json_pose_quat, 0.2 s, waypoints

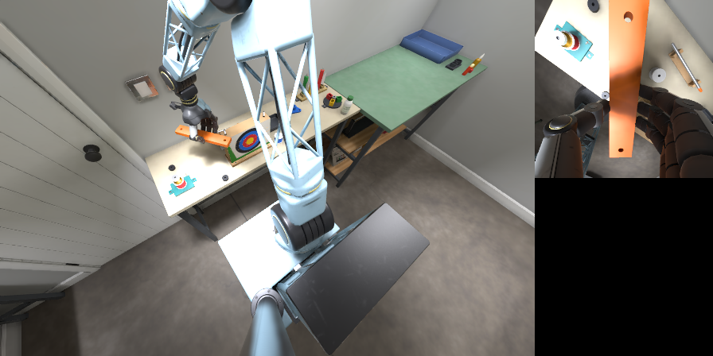R 629 57 254, 2 -2 -100, 59 -81 2, 41, tips 0 -34 175, 30 30 178, 0 30 178, -30 30 177. Base. Camera -6 165 864, 40 -29 -87, -59 -81 0
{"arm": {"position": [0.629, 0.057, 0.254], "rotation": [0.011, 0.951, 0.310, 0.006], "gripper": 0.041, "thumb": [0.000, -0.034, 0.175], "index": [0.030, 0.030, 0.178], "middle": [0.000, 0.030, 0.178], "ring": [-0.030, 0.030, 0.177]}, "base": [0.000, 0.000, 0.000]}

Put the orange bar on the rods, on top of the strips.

{"arm": {"position": [0.620, 0.013, 0.293], "rotation": [0.008, 0.910, 0.415, 0.007], "gripper": 0.026, "thumb": [0.000, -0.004, 0.164], "index": [0.030, 0.014, 0.174], "middle": [0.000, 0.015, 0.173], "ring": [-0.030, 0.015, 0.173]}}
